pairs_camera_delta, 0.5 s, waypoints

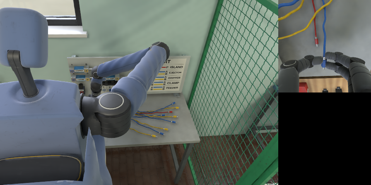R -334 132 1584, -19 70 69, -6 70 -72, 5, tips 0 -16 158, 15 10 161, -15 13 160. Base. Camera 1289, 5 -74 -68

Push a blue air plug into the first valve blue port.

position x=+18 y=-30 z=+12 rotation rx=+1.7 ry=+16.8 rz=+13.4 grip=-5 thumb thumb_x=+0 thumb_y=+9 thumb_z=-5 index index_x=+0 index_y=-8 index_z=-4 middle middle_x=+0 middle_y=-8 middle_z=-4 | base forward=+0 left=+0 turn_left=+0.0
